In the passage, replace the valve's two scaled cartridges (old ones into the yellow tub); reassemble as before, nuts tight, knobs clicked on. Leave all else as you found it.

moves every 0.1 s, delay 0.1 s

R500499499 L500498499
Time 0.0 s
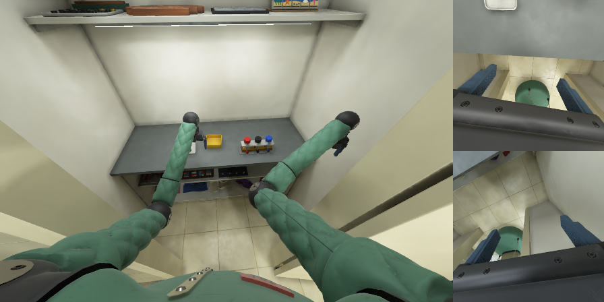C546 R632654390500600500600500493110e536646322 L450677426500600500600500493110e424666310 E504546

R500500500500499500500
R501506504500496499500
R501517510500491497500
R500531516500486495500e511515487 L501499499
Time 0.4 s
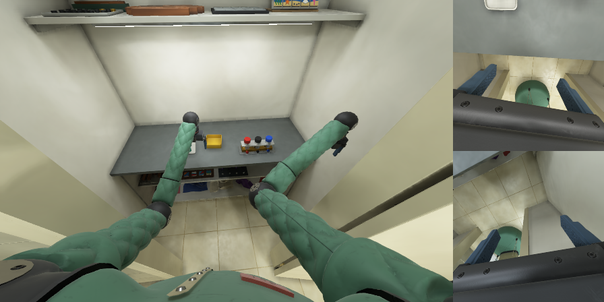C546 R632657392502600500600498499110e537647321 L450677426500600500600500493110e424665310 E504546

R498545521499481494500e514521481
R496558522499477494500e516524477
R491570522498473494500e517526473
R487579518498471495500e519527470
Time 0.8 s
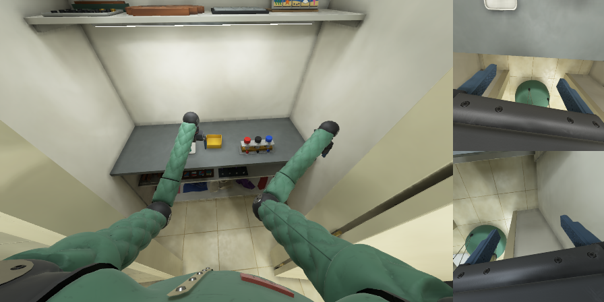C546 R630681402511599499594490532110e543658310 L450677426500600500600500493110e424665310 E504546

R482584512498472496500e518526469
R480585504498473497500e518524469
R479581497498476499500e517520471
R481573492498479500500e516517475
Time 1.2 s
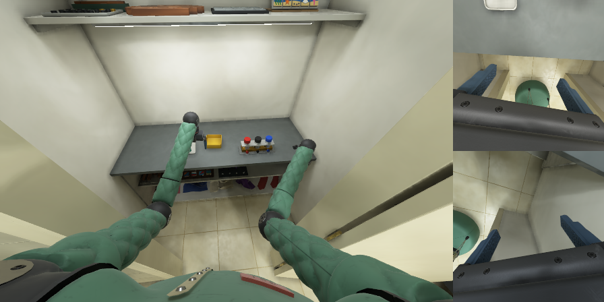C546 R622717405516599500575488565110e549669296 L450677426500600500600500493110e424665310 E504546

R483559490498483500500e513512481
R488540491499489500500e510507489
R494520494500495500500
R498506497
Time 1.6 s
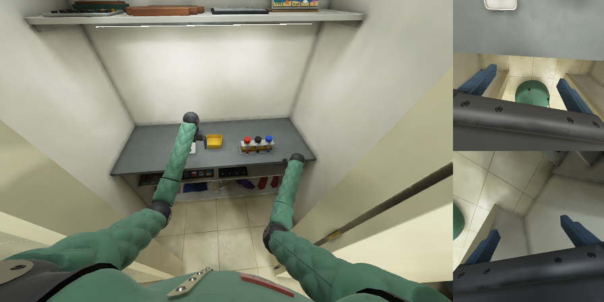C546 R617736402516599500562490578110e551673288 L450677426500600500600500493110e424665310 E504546

hold
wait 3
R500498499
R500497498
hold
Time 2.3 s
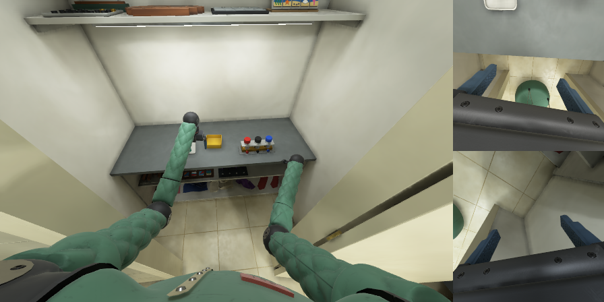C546 R617736402516599500562490578110e551674288 L450677426500600500600500493110e424665310 E504546

hold
hold
R499500500500499500500
R488511501500497501500
R466533501500493503500e502501499
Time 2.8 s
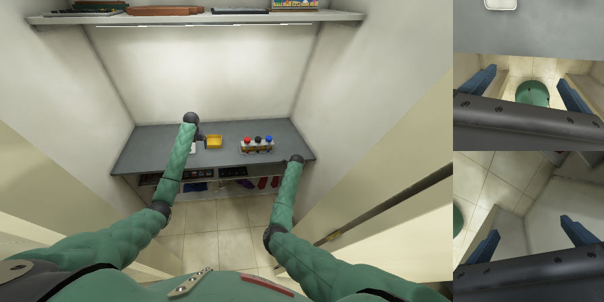C546 R615737402515599501560490579110e551674288 L450677426500600500600500493110e424665310 E504546

R441558498499488505500e500504492
R424574491499485507500e498506488
R415581481499485508500e496506487
R422574474499488508500e497505488
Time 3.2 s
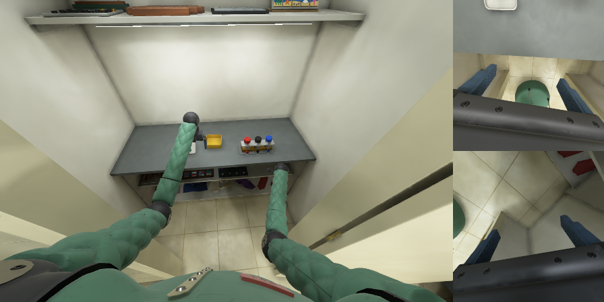C546 R586767399506600501545497589110e548677281 L450677426500600500600500493110e425665310 E504546

R443554475499492506500e499503493
R469529483500495504500e501500500
R489510492e503498504
hold
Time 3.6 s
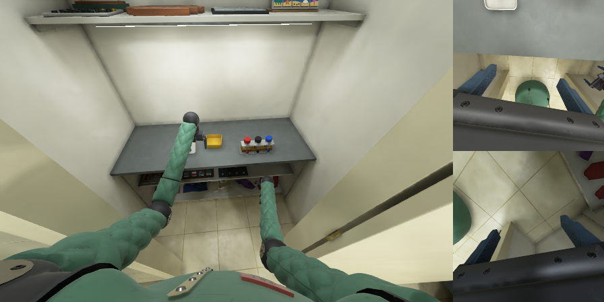C546 R570782392501600500537500593110e547679277 L450677426500600500600500493110e425666310 E504546

hold
hold
hold
B502501498
B506503494
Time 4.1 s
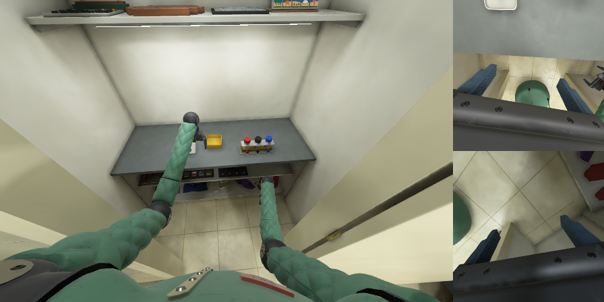C546 R570782392500600500537500593110e547679277 L450677426500600500600500493110e425665311 E504546

B509504491
B512506488
B516507484
B519509481
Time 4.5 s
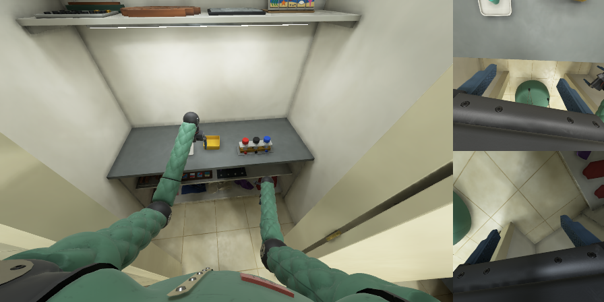C546 R570782393500600500537500593110e548678278 L450677427500600500600500493110e425665313 E504546

B521510479
B524511476
B527512474
B529513472
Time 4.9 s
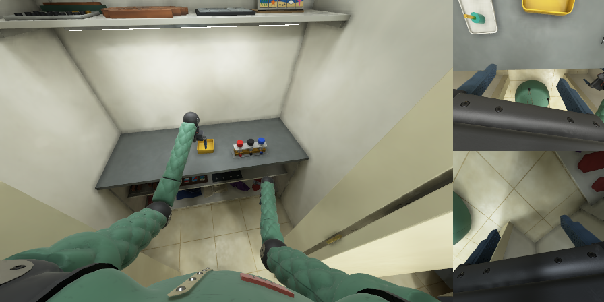C546 R570782392500600500537500593110e548679277 L450677427500600500600500493110e425665311 E504546

B532514469
B533515468
B534515467
B534515466
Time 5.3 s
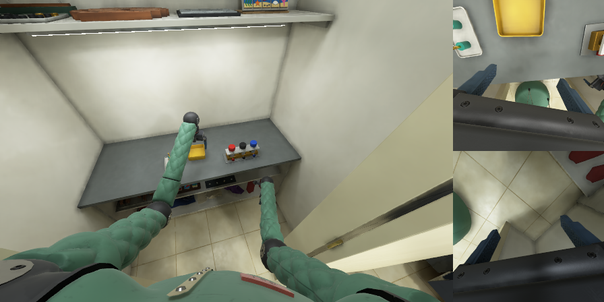C546 R570782392500600500537500593110e548678277 L450677427500600500600500493110e425665311 E504546

B535516465
B536516465
B536516465
B535515466
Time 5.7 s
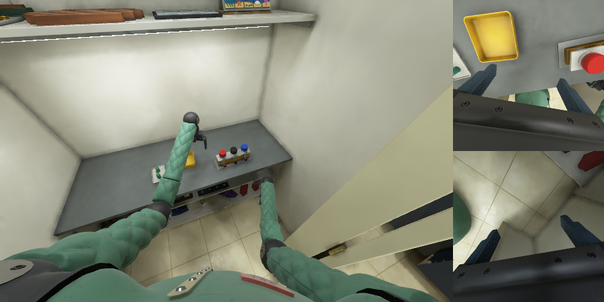C546 R570782392500600500537500593110e547679277 L450677427500600500600500493110e425665311 E504546

B534515466
B534515467
L501498498 B531514469
B530514470
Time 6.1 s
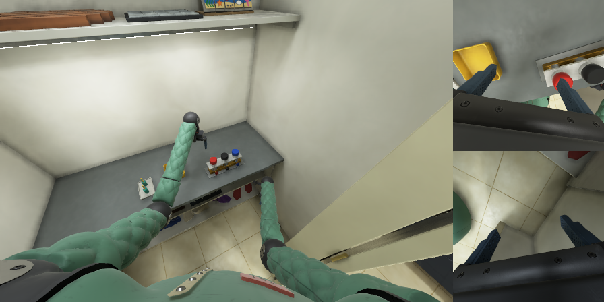C546 R570782392500600500537500593110e548679277 L450677426500600500600500493110e425665312 E504546

B528513473
B525511476
B523510477
B520509480
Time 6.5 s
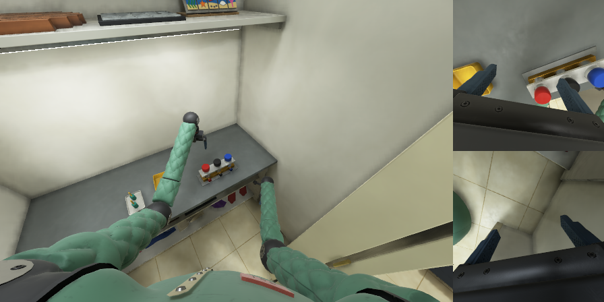C546 R570782392500600500537500593110e548679276 L450677426500600500600500493110e425665311 E504546

B518508483
B515507486
B511505489
B507503492
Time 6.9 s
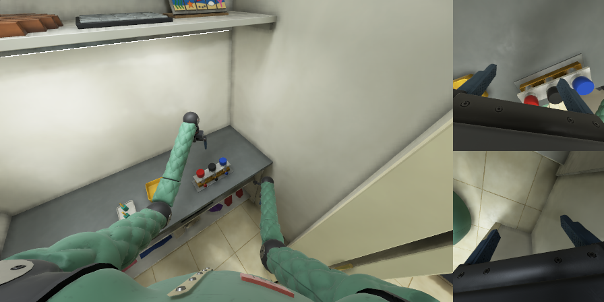C546 R570782392500600500537500593110e547679276 L450677426500600500600500493110e425665310 E504546

B504502496
hold
hold
hold
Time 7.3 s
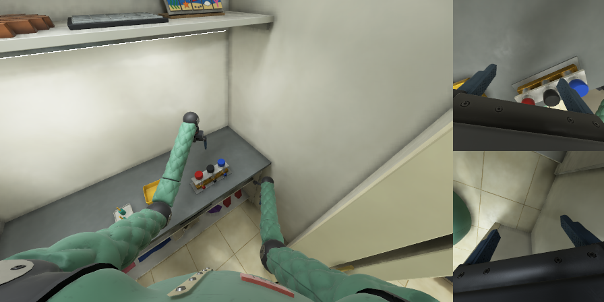C546 R570782392500600500537500593110e547679276 L450677426500600500600500493110e425666310 E504546

hold
hold
E509503
E533511
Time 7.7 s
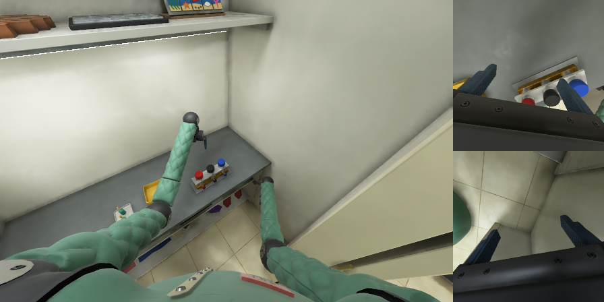C546 R570782392500600500537500593110e547679276 L450677426500600500600500492110e425665310 E504546

E565521
E591530
E599533
E585528
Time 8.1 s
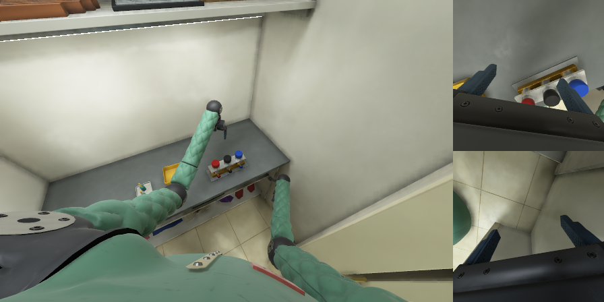C551 R611780368500600500561500580110e558677263 L504675433500600500594500466110e449664328 E520551

E555518
hold
hold
hold
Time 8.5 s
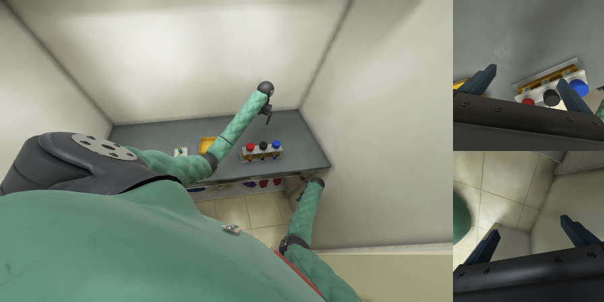C556 R640779339500600500578500563110e564675249 L553674427500600500583500445110e474662338 E534555

hold
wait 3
L500497498
L501495499501498500500e499496507
L502492499503496499500e494494511
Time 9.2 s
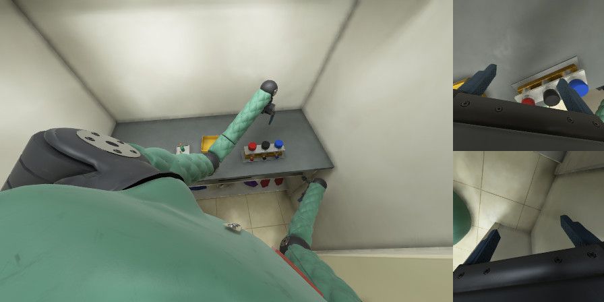C556 R641779338500600500578500562110e564675249 L554673427500600500584500445110e473662339 E534555

L502489498504495499500e490493513
L502487497504494498500e486492516
L504487495504493498500e482490518
L504486493505491497500e479489520
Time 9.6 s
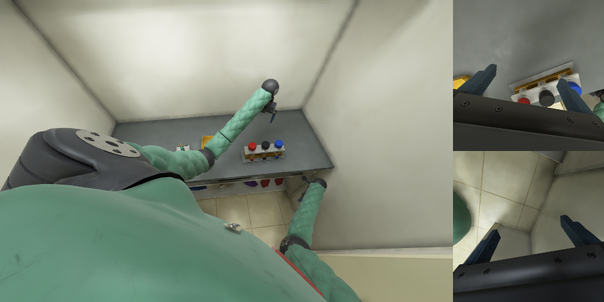C556 R641779338500600500578500562110e564675249 L555669426502600506588501453110e466660344 E534555

L504487489504490497500e475487521
L503490485503490497500e472486522
L501493481502489497500e470484522
L499497477501489497500e468483521
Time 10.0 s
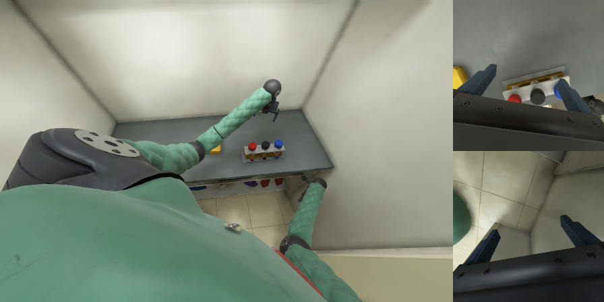C556 R641779338500600500578500562110e564675248 L557665420504599512594500467110e452655353 E534555

L496501473500489497500e468482520
L493505470498488497500e467481519
L490508467497488498500e467480518
L487510466496488499500e470480516
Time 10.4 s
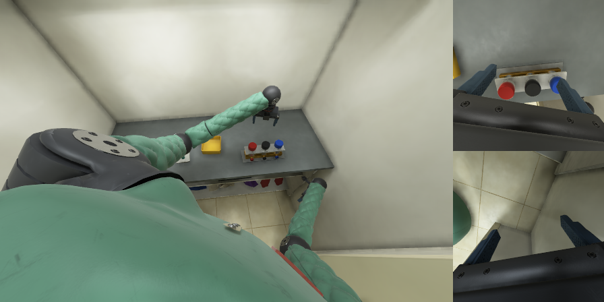C556 R641779338500600500578500562110e565675249 L554668409506599512599496484110e437647360 E534555

L484513466495488500500e471481514
L481514467494489501500e473482512
L481512470494490502500e478484510
L482511472495491502500e481485508
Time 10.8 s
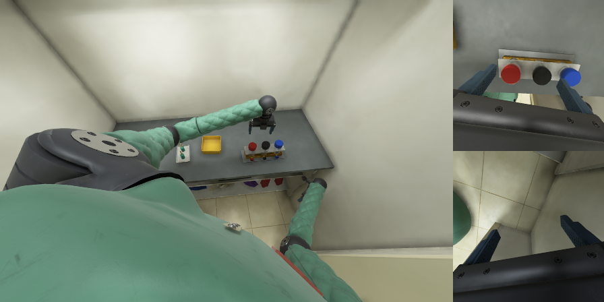C556 R641779338500600500578500562110e565675249 L547674395503600506600497500110e424639365 E534555

L484510476495492502500e484488506
L487507481496494501500e489491505
L491504487497496501500e494494503
L495502492e499497502
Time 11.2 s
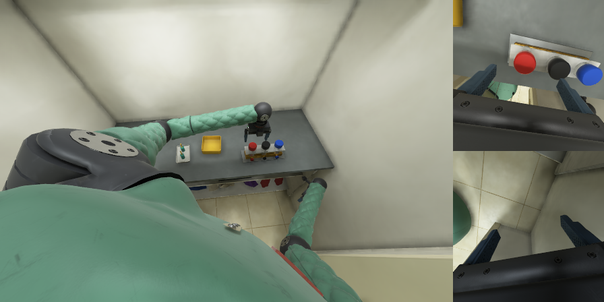C556 R642779338500600500578500562110e565675249 L541678387500600500599500510110e417635367 E534555

hold
hold
hold
hold
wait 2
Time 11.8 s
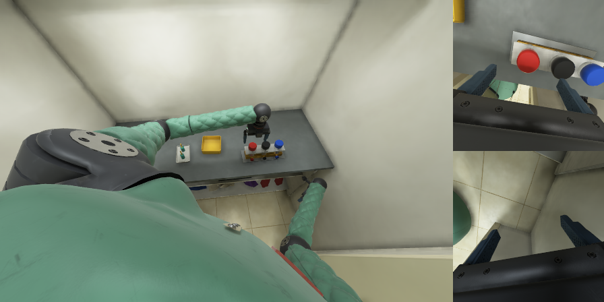C556 R642779338500600500578500562110e565675249 L540678387500600500599500510110e416635367 E534555

L500497498
L500496497
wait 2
L501499499
hold
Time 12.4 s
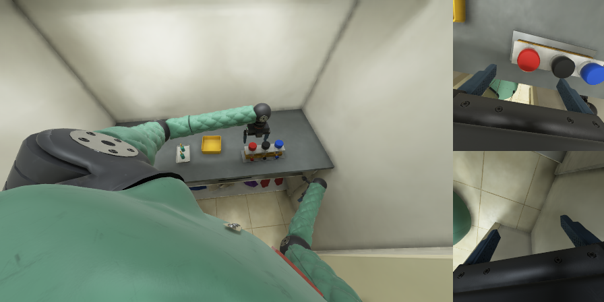C556 R642779338500600500578500562110e565675249 L540677387500600500599500510110e417635367 E534555

L500498498500499500462
L500498498
hold
hold
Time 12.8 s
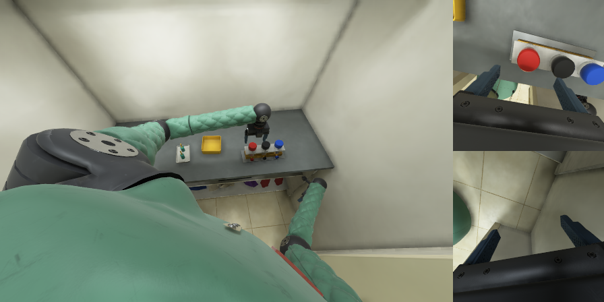C556 R642779338500600500578500562110e565675249 L540677386500600500599500511076e417635367 E534555

hold
hold
L500506500
L499519503
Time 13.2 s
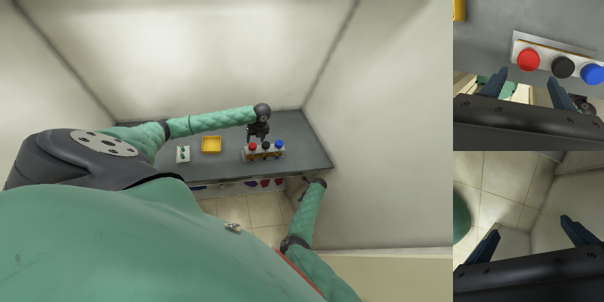C556 R642779338500600500578500562110e565675249 L541678387500600500599500511072e417635367 E534555

L498530504501500501500
L498534503
L499532501
L500524500
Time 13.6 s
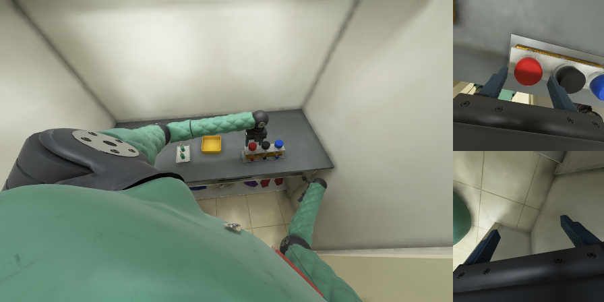C556 R642779338500600500578500562110e565675249 L540692389499600500599501511072e417639363 E534555

L500515499
hold
hold
hold
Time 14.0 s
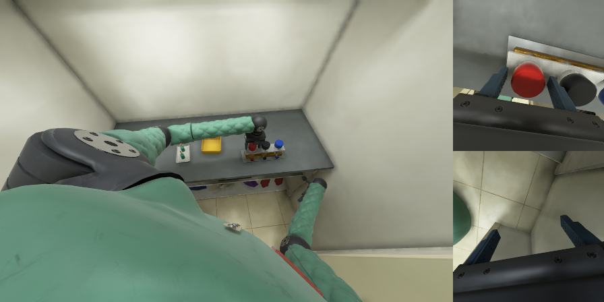C556 R642779338500600500578500562110e565675249 L540697389499600500599501511072e417640362 E534555

L500499499500500500460
L500499499500500500460
L500498498500500500460
L500498498500500500460
L501498498500500500490
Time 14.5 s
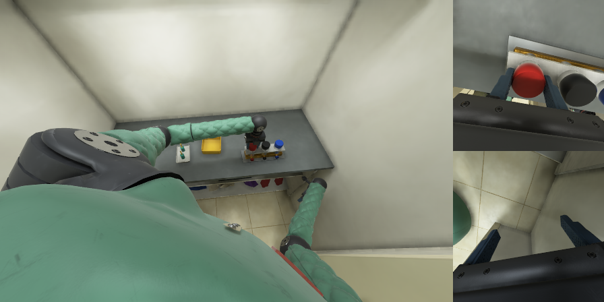C556 R642779338500600500578500562110e565675249 L540697389499600500599501511051e417640362 E534555

L501498498500500500490
L501494498500500500490
L500488498
L500479498e503493507
L501470499
L496478502
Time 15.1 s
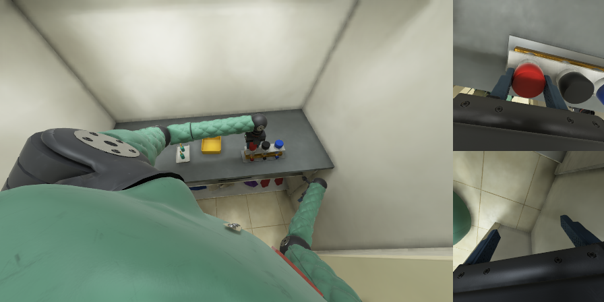C556 R641779337500600500578500562110e565675248 L540692388500600500599500511051e416638364 E534555

L489485507
L481497514
L473513519
L468526522
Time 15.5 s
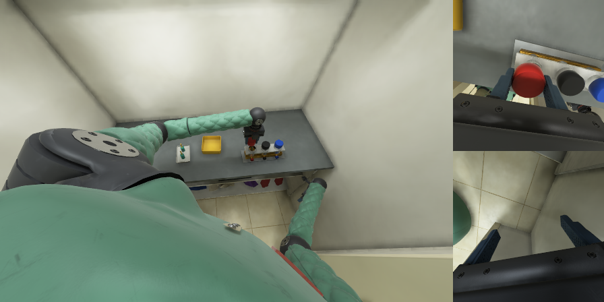C556 R641779338500600500578500562110e565675249 L536687392500600500599500511051e412635365 E534555

L469532522
L472534520
L475537518e490500495
L479535514501499500500
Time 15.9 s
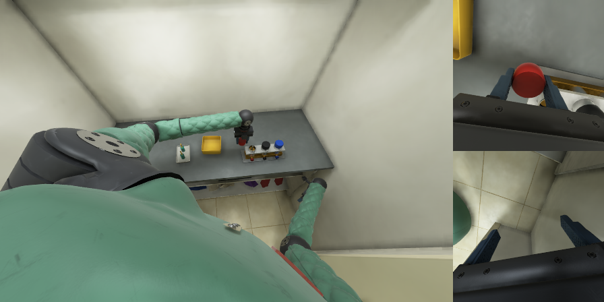C556 R642779338500600500578500562110e565675249 L521703402500600500599501511051e402634361 E534555

L487528509
L493520503
hold
hold
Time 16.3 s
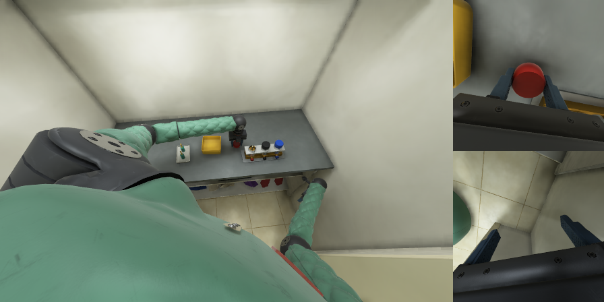C556 R642779338500600500578500562110e565675249 L516714406500600500599500512051e401635360 E534555

L500497499
L500498499
L500501499
L500507499
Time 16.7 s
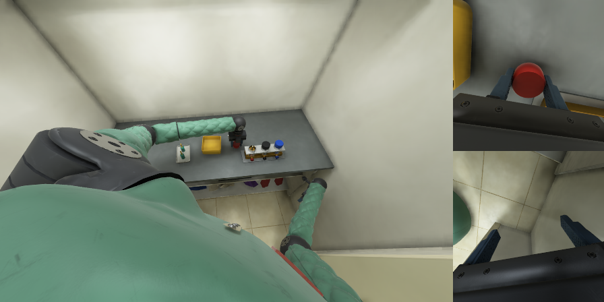C556 R642779338500600500578500562110e565675249 L516715406500600500599500512051e401635360 E534555

L500511499
L500511499
L501507499
hold
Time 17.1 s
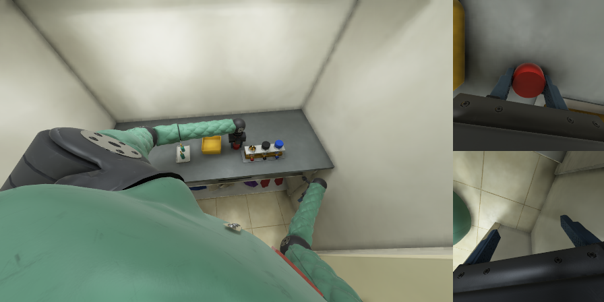C556 R642779338500600500578500562110e565675249 L516720406499600500599500512051e402637359 E534555

L500499498
hold
hold
L500499499500500500521
hold
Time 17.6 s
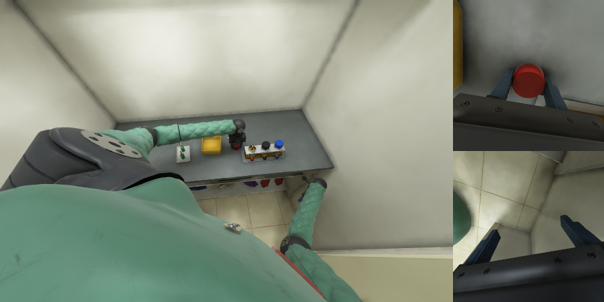C556 R642779338500600500578500562110e565675249 L516720406500600500599500512051e402637359 E534555

hold
hold
hold
hold
L500490499
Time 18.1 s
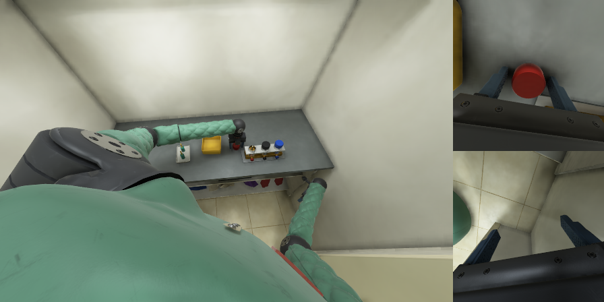C556 R642779338500600500578500562110e565675249 L516720406500600500599500512072e402637359 E534555

L500475499
L503460498
L508452496e501488512
L517452493e510491513
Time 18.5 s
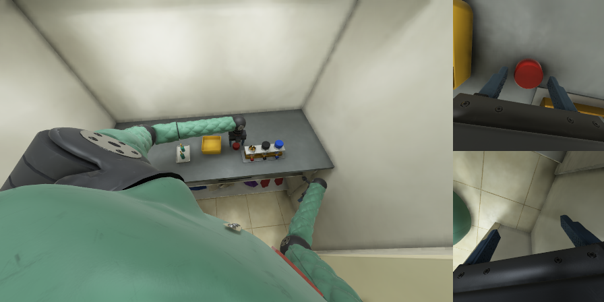C556 R642779338500600500578500562110e565675248 L517709406500600500599500512072e401633361 E534555

L528460489e522499512
L538466487
L542473485
R500498499 L544476484
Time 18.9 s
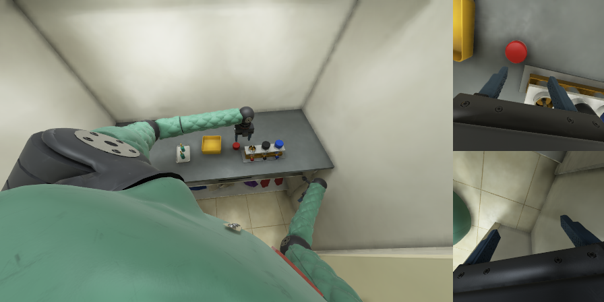C556 R642779338500600500578500562110e566675249 L530693402500600500599500512072e411634366 E534555

L545480483
L546484482
L547487482e547508505
L543494484e544507503
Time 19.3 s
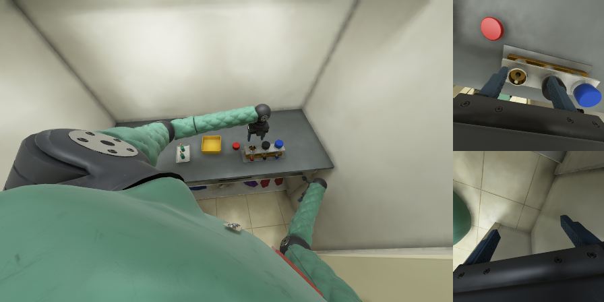C556 R641779338500600500578500562110e565675248 L549685395500600500599500512072e428638368 E534555

L532501489e534506500
L520504491
L509501496
hold
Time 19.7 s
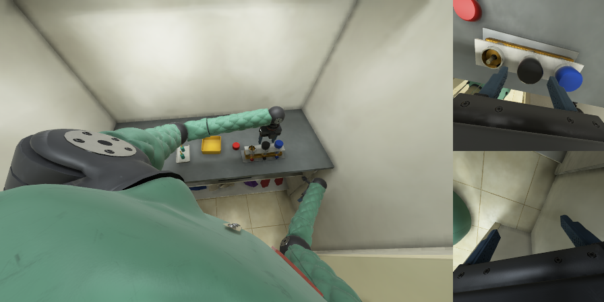C556 R641779338500600500578500562110e564675248 L560686391499600500599501512072e436640367 E534555

hold
hold
L500511498
L500522498
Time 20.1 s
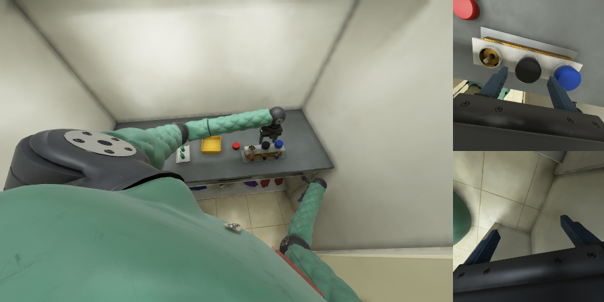C556 R641779338500600500578500562110e565675248 L561686391500600500599500512072e437640367 E534555

L500525498
L500519498
L500511498
hold
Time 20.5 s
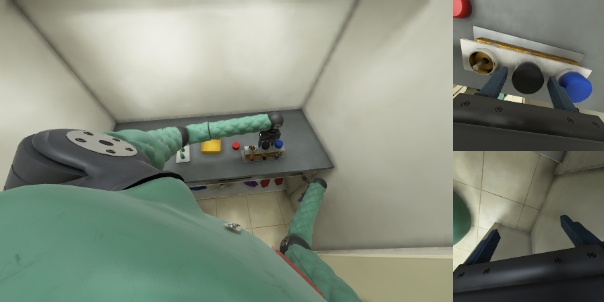C556 R641779338500600500578500562110e564675248 L561697391500600500599500512072e437643364 E534555

hold
hold
L500498498500500500460
L500499498500500500460
L500499499500500500460
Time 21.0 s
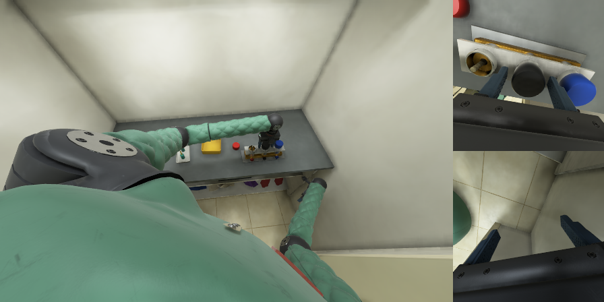C556 R641779338500600500578500562110e564675249 L561697391500600500599500512068e437643365 E534555

L500498499500500500460
L500498499500500500460
L500498499500500500490
L500497499500500500490
L500490499500500500490
L500483499
L500473499
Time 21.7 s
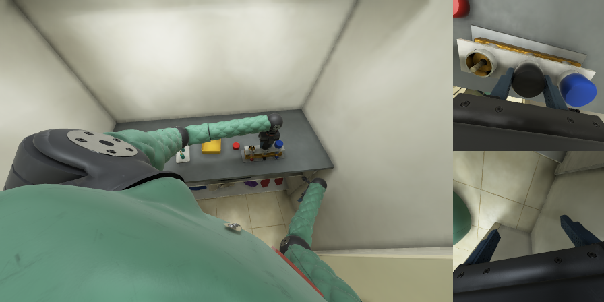C556 R641779338500600500578500562110e564675248 L560696391500600500599500512051e437642365 E534555

L499474500
L495482510e501491509
L491493523
L486508533
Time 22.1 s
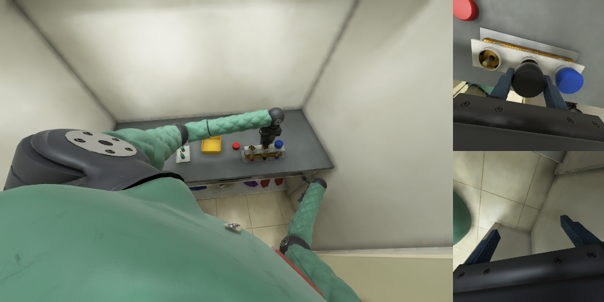C556 R641779338500600500578500562110e564675249 L559687394500600500599500512051e436639369 E534555

L483521539
L482530539
L484532537
L485534535
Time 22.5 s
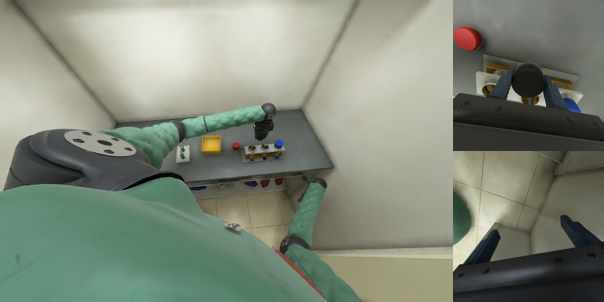C556 R641779338500600500578500562110e564675248 L552697410499600499599501512051e433638368 E534555

L486535533e508500501
L489531525
L493524516
L496514506
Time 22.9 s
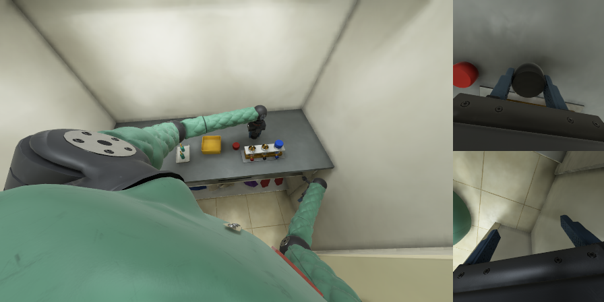C556 R641779338500600500578500562110e564675248 L547710423500600499599500512051e434638368 E534555

hold
L500497499501500500500
hold
L501499498
